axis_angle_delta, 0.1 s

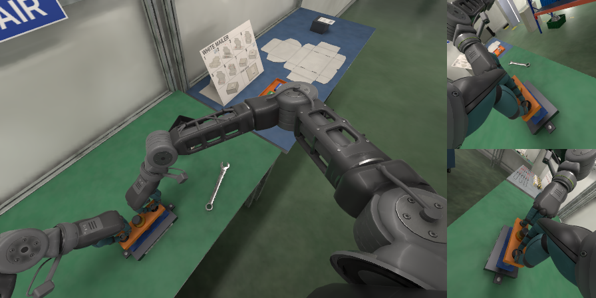R 485 -55 120, 0 0 -100, 16 99 0, 4, tips 15 33 124, 16 60 125, 6 44 67, -10 41 59. L 485 53 120, 1 1 -100, 21 98 1, 4, tips 14 -33 124, 16 -59 125, 6 -44 66, -10 -41 58. Base. Camera 204 -55 702, 35 -43 -83, -78 -63 0

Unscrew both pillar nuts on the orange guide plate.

right position: -0.1 0.1 0.0; rotation: 0.00 0.00 1.00 20.5; gripper: 0.0; thumb: 0.2 1.8 -0.6; index: 0.2 -1.6 -0.6; middle: 0.0 0.0 -0.3; ring: 0.0 0.1 -0.1
left position: 0.0 0.0 0.0; rotation: 0.00 0.00 1.00 21.0; gripper: 0.0; thumb: 0.3 -1.8 -0.6; index: 0.2 1.6 -0.6; middle: 0.0 0.0 -0.3; ring: 0.0 0.0 0.0
base: 0.0 0.0 0.0
